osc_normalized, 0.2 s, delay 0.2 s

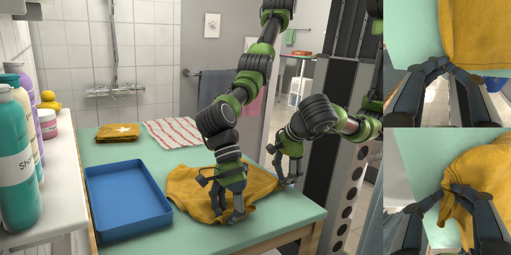R 579 245 817, 0 -1 -100, 7 -100 1, 11, tips 0 -14 146, 12 15 146, -12 15 146. L 347 188 832, 0 0 -100, 1 -100 0, 0, tips 0 4 145, 12 -7 147, -12 -7 146. Base. Camera 895 693 1238, -41 -85 -34, -91 42 3

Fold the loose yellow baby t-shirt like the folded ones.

[0.001, -0.017, -0.002, 0.000, 0.000, 0.000, 1.00, 0.000, 0.020, 0.004, 0.000, -0.023, -0.001, 0.000, -0.020, -0.002, 0.000, 0.000, 0.000, 0.000, 0.000, 0.000, 1.00, 0.000, 0.000, 0.000, 0.000, 0.000, 0.000, 0.000, 0.000, 0.000, 0.000, 0.000, 0.000]
